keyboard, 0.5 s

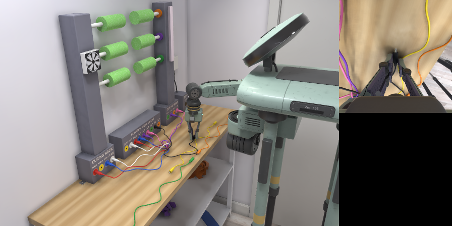R 104 732 1376, 1 100 2, 98 -1 -19, 13. Base. Camera 753, -1 40 92, 100 3 0

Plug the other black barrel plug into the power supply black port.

> x12
